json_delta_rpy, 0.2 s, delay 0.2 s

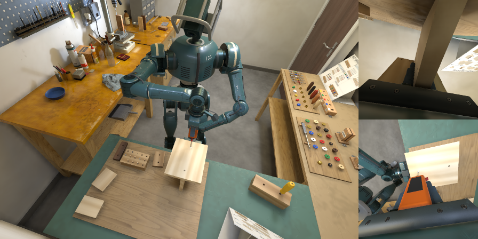R 467 -76 321, 1 0 -100, 93 -37 1, 42. L 497 -86 113, 92 -40 2, 40 92 0, 18. Base. Camera 976 -255 978, -66 14 -74, 15 99 5

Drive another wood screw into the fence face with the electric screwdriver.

{"right": {"position": {"x": 0.6, "y": 0.6, "z": 22.5}, "grip": 0.29}, "left": {"grip": 0.01}}
